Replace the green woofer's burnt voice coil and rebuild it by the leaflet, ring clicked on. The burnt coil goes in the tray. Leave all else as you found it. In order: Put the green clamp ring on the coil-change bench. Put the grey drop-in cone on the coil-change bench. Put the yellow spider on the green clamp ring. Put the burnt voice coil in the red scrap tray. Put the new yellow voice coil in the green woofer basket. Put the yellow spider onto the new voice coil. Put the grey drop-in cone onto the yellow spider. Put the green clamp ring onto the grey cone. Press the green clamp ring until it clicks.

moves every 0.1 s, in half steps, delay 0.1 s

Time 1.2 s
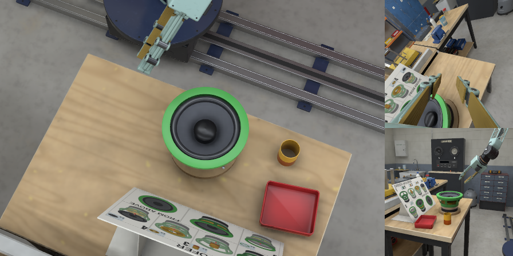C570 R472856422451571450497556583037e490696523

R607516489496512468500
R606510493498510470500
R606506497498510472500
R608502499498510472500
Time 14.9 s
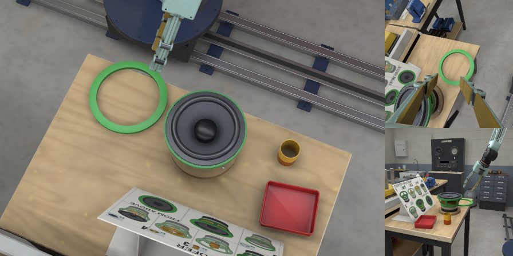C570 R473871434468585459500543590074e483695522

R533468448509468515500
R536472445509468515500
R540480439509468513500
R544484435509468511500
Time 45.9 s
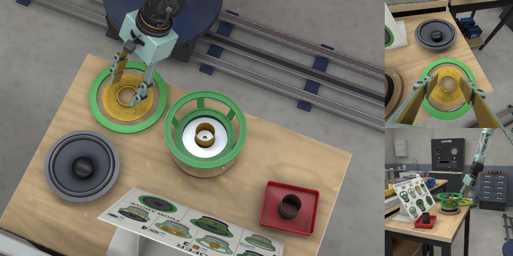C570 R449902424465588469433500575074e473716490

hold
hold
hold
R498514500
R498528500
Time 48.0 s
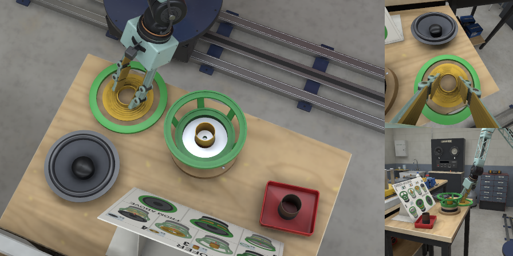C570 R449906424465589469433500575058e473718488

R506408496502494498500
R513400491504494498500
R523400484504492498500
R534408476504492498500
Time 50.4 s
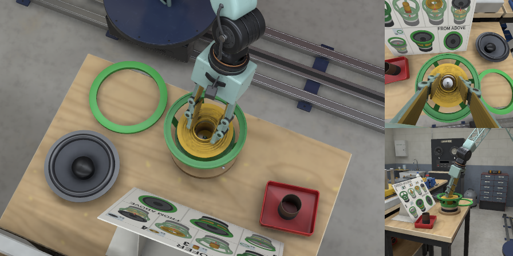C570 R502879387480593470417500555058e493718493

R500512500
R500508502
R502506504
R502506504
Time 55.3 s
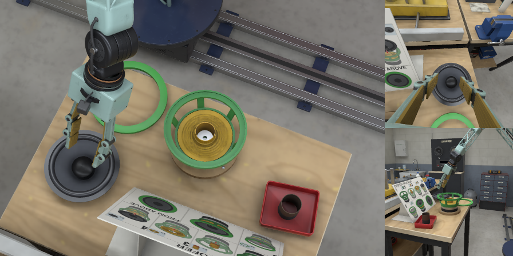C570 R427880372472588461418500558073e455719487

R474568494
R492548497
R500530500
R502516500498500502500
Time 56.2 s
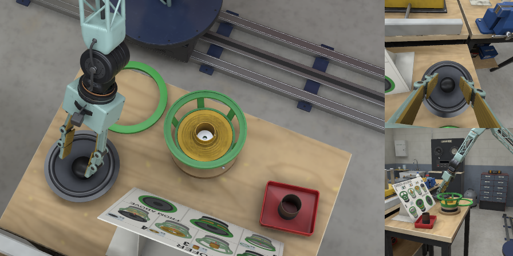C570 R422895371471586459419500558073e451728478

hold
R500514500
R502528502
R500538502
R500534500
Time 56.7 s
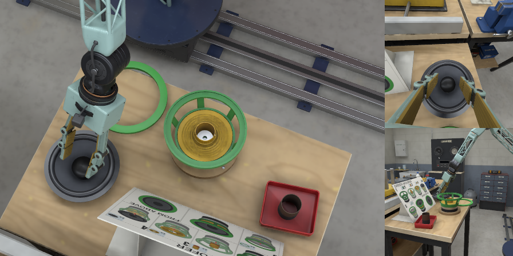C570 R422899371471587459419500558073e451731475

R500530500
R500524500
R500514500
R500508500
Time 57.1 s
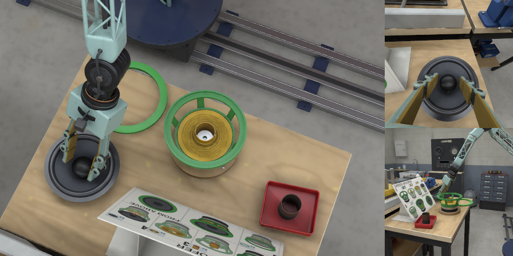C570 R422904371471586459419500558073e451734473

R500506500
hold
hold
hold
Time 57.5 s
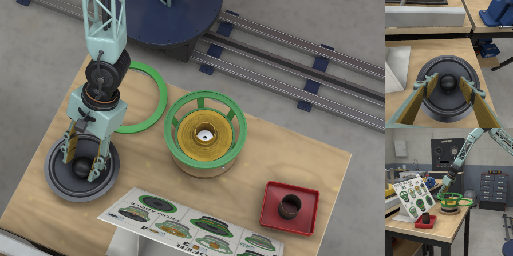C570 R422905371471586459419500558073e451735472

R500500500500500500460
R500500500500500500460
R500500500500500500460
R500500500500500500460
R500500500500500500490
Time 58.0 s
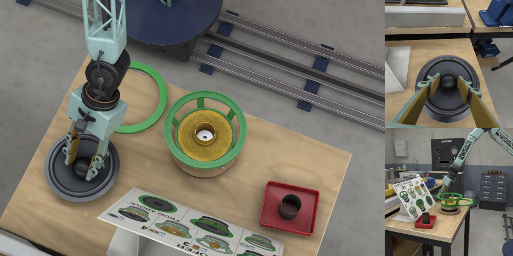C570 R422905371471586459419500558057e451735472

R500500500500500500490
R500496500500500500490
R500476500
R502450500
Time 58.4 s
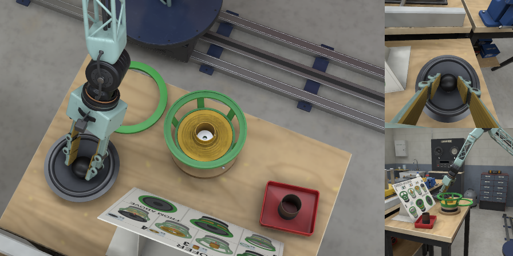C570 R422905371471586459419500558057e451735472

R506422502
R512406503
R524398506
R539400509
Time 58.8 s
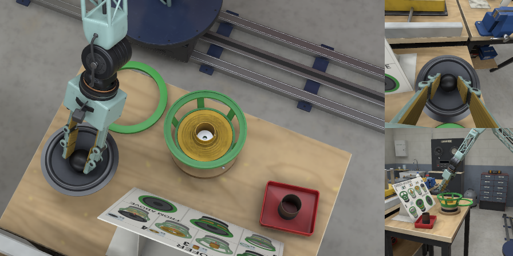C570 R424888371471586458419501558057e452726480

R557412512502498500500
R573424515
R587442518
R596456520
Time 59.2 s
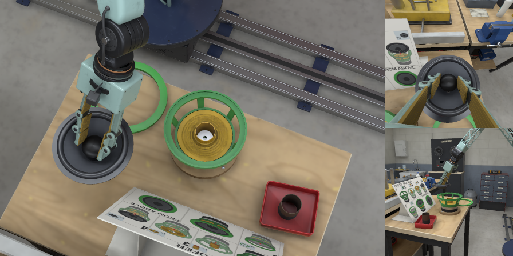C570 R436870374472586458418501557057e458714491

R602474521
R604486523502498500500
R608494523
R608500523
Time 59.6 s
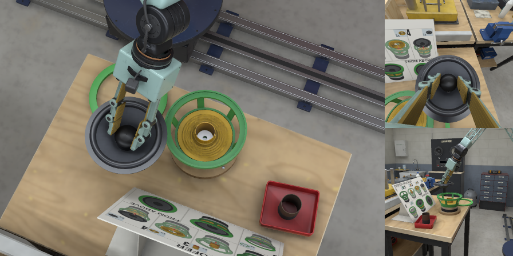C570 R458864379471586458418500557057e470710498

R606500523
R606502523
R606504525502498498500
R606508523
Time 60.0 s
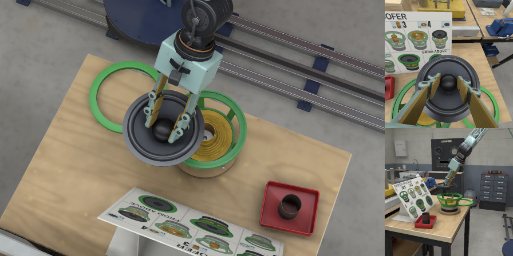C570 R481864384471586458418500557057e482709500

R600520521
R590534520500498498500
R561542514500496498500
R533540508
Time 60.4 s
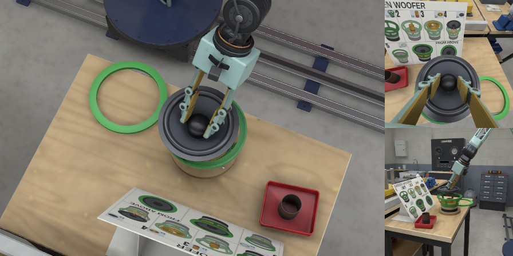C570 R502870388471586458417499556057e497713500

R510528503
R502518500
R500506500
hold
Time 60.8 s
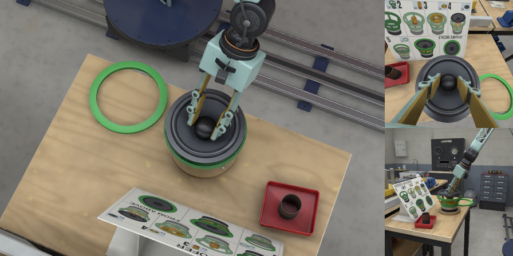C570 R503875389472586458417500555057e498715498

hold
R500506500
R500516500
R500520500
R500518500
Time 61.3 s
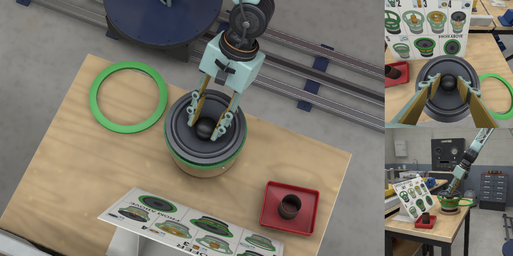C570 R503876389473587458417500555057e498715497

R500518500
R500518500
R500512500
hold
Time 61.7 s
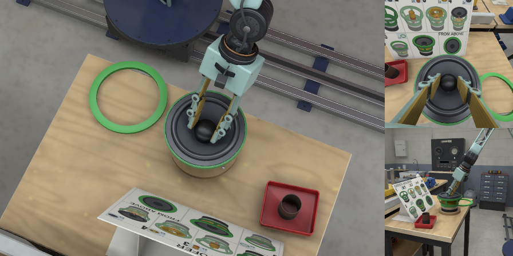C570 R503880389472587458417500555057e499717495

hold
hold
R500500500500500500513
hold
hold
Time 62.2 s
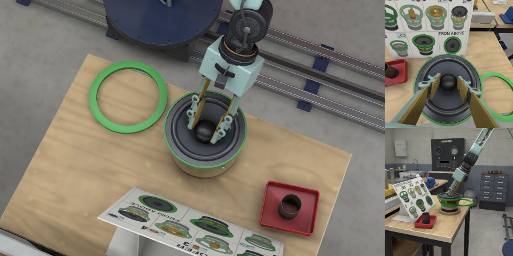C570 R503881389472586458417500555063e499718495

hold
R500488500
R500466500500502500500
R496446506498508496500
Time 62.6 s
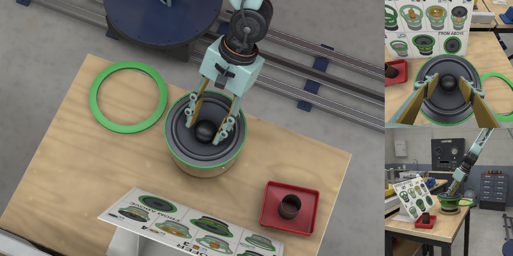C570 R503880388472586458417500555070e499717496

R493440515493520490500
R484448527491530489500
R477462542491532489500
R470478554489532487500
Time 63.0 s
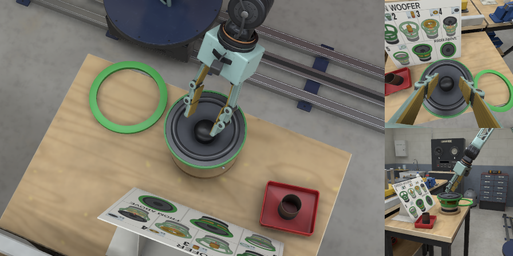C570 R502869392472586458425508565070e496710503

R462488565489532487500
R459496571491532487500
R457498573491532489500
R457500575493534488500
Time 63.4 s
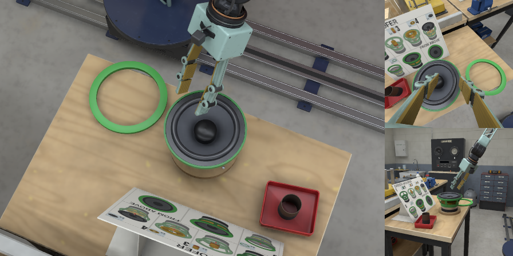C570 R493865407471585457446523581070e490701515

R459504575493534488500
R461508569493534488500
R462512567493532488500
R464518561493532488500
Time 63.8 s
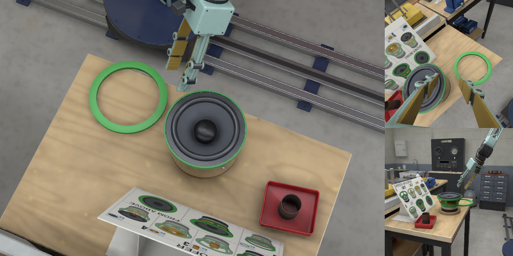C570 R484866422469585457469534589070e487696521

R466522558493534486500
R471530552491534487500
R471534548491534489500
R475540544493532488500
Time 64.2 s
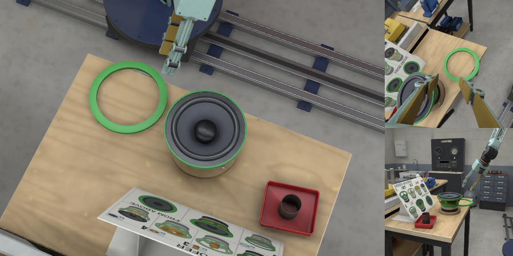C570 R478871434468585458495543590070e486696522

R477544540493532488500
R480548533491532487500
R484554529491534487500
R486558525491534487500
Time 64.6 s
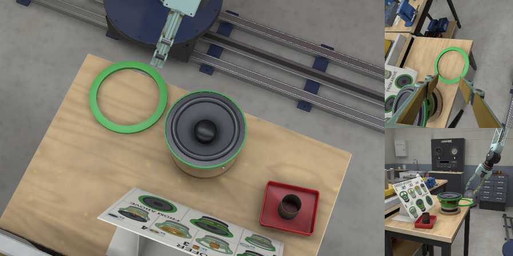C570 R473880442467585459521549585070e487699516

R489564521491532487500
R491568517491530487500
R493572513491530487500
R497566508491528489500
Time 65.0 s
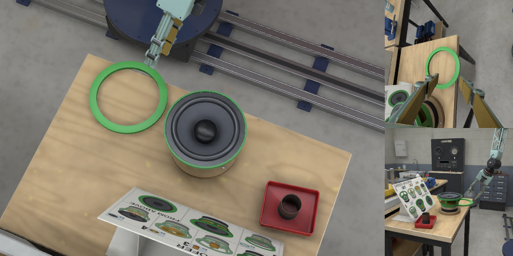C570 R471892445466585461542551575070e490706507

R498550504493520492500
R500532504496512494500
R500518502498508496500
R500510500
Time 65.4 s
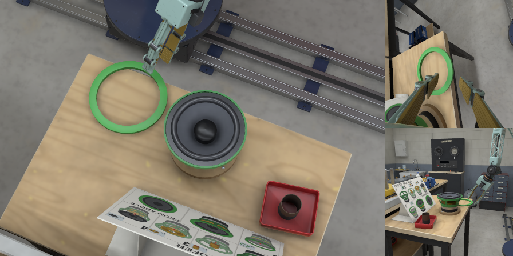C570 R470904447465585462557552564070e494715496

hold
hold
hold
R491516493500500500470
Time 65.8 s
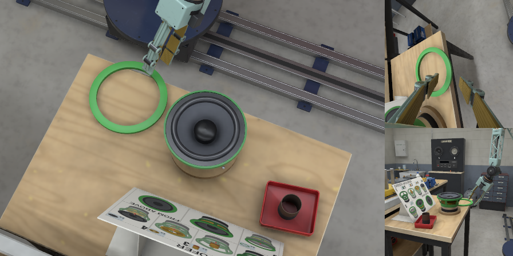C570 R470905447465585462558552563070e494716496

R485532485
R485538483
R489528489
R494514494
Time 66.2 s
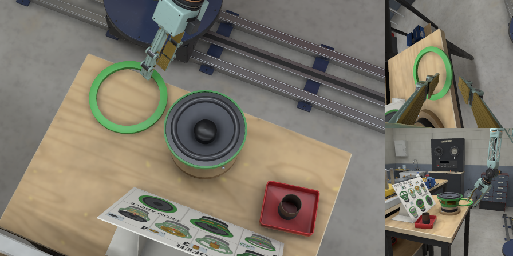C570 R468910444465586462558552563060e493721490

hold
R500498500
hold
hold
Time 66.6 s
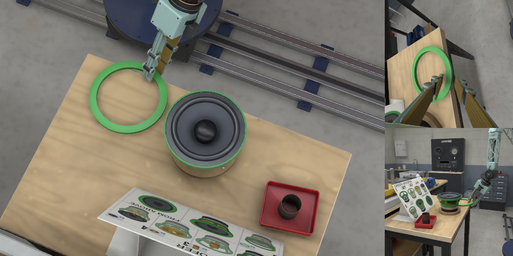C570 R467912443465586462558552563040e493722488

hold
hold
R500500500500500500460
hold
hold
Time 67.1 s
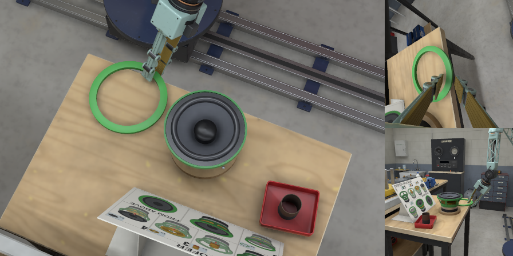C570 R467912443465585462558552563035e493722488

hold
hold
hold
R500496500
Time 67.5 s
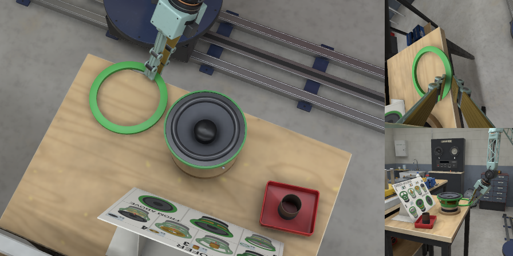C570 R467912443465585462558552563020e493722488

R500476500
R500450500500498500500
R502420500500496500500
R506400498500494500500
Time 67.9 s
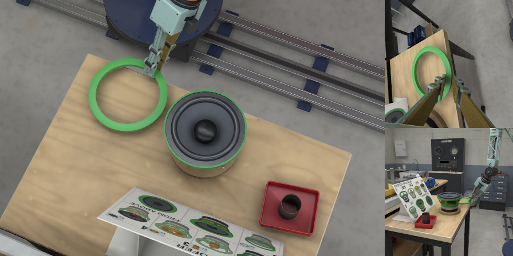C570 R467905443466586462557552564020e491718492

R510390493500492500500
R515392489500490500500
R523398482500490502500
R536402476498490502500
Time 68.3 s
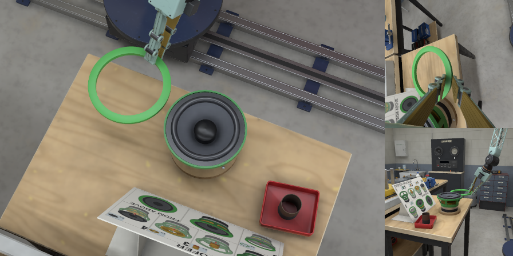C570 R470879441469586460553551568020e483697518

R556424462498490502500
R573448451498490502500
R586476442498492502500
R590490440498492500500
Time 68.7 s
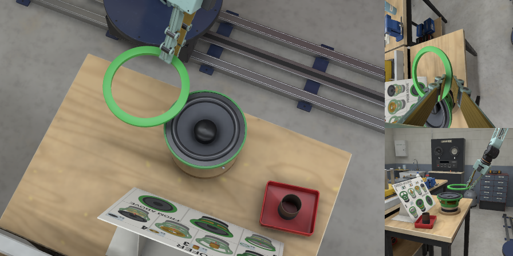C570 R485868432471586459548551572020e487694525

R592498438496490498500
R592500440496488498500
R590504440496488498500
R584510442498490498500
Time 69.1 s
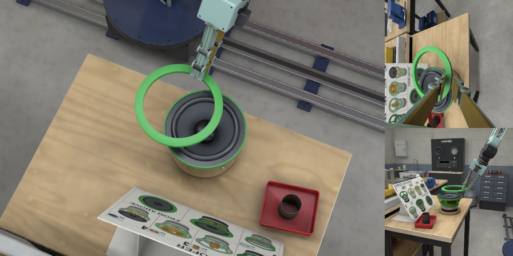C570 R502868421473586457544551574020e495698521

R567516453496492496500
R544522469496492496500
R521518483
R506514494496496498500
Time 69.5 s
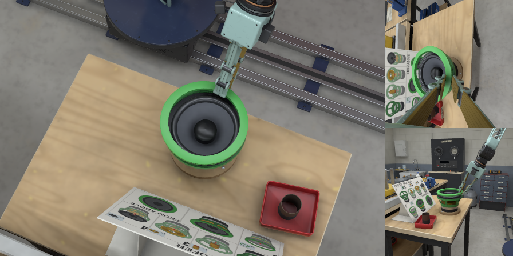C570 R515872412476586456540551576020e503705513

R500506500
hold
hold
R500508502
